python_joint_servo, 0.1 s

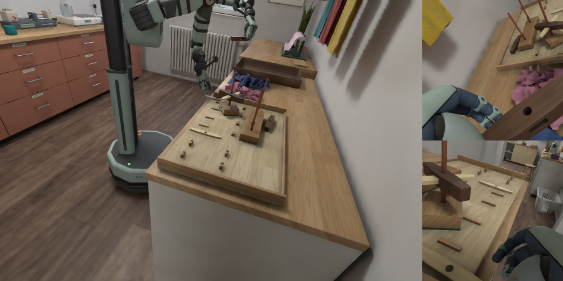R joints 116 -10 22 126 64 -1 153, 390 -286 845, 52 -25 -81, -44 -90 0, 17, tips 14 19 90, 14 60 91, 6 36 62, -8 34 56. L joints 118 3 19 42 -39 -60 -18, 617 24 1073, -17 -9 -98, -44 90 0, 18, tips 12 -23 105, 20 -54 106, 5 -54 105, -9 -36 47. Torso joints 709. Base. Camera 236 -1305 1255, 16 81 -57, 99 -11 12
right.servo_j([2.032, -0.175, 0.382, 2.201, 1.115, -0.021, 2.667])
right.gripper.move(0.017)
right.move_thumb(0.014, 0.019, 0.090)
right.move_index(0.014, 0.060, 0.091)
right.move_middle(0.006, 0.036, 0.062)
right.move_ring(-0.008, 0.034, 0.056)
left.servo_j([2.065, 0.049, 0.340, 0.726, -0.682, -1.051, -0.315])
left.gripper.move(0.018)
left.move_thumb(0.012, -0.023, 0.105)
left.move_index(0.020, -0.054, 0.106)
left.move_middle(0.005, -0.054, 0.105)
left.move_ring(-0.009, -0.036, 0.047)
torso.move(0.709)
base.move(0.000, 0.000, 0.000)

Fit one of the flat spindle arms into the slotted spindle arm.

right.servo_j([1.981, -0.170, 0.357, 2.136, 1.102, -0.019, 2.651])
right.gripper.move(0.018)
right.move_thumb(0.014, 0.018, 0.090)
right.move_ring(-0.008, 0.035, 0.056)
left.gripper.move(0.003)
left.move_thumb(0.015, -0.052, 0.093)
left.move_index(0.018, -0.038, 0.100)
left.move_middle(0.004, -0.040, 0.098)
left.move_ring(-0.009, -0.037, 0.047)
